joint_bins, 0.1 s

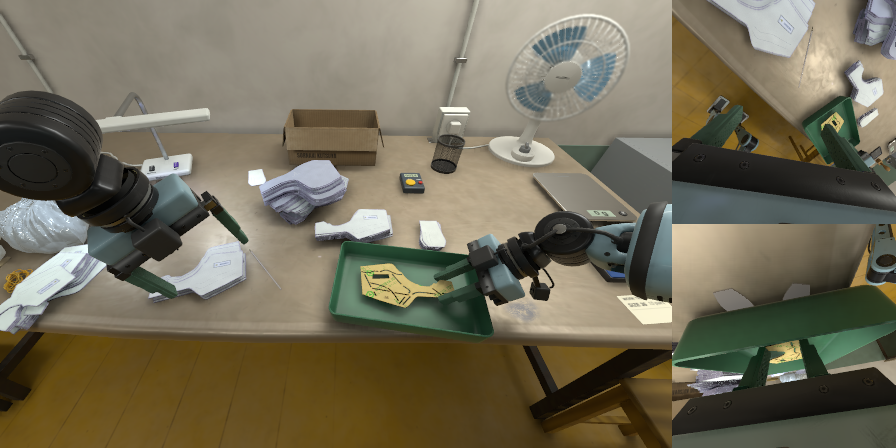R joints -52 127 60 96 -42 40 -75, 534 -198 30, 5 69 -72, -100 7 0, 40. L joints -27 124 66 123 102 -64 101, 468 198 176, 19 -27 -95, 58 -75 32, 110. Torso joints 326. Camera 223 2 482, 73 2 -68, 3 -100 0

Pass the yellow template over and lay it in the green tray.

127 128 128 128 128 127 127 87 128 128 128 128 128 128 128 255 128
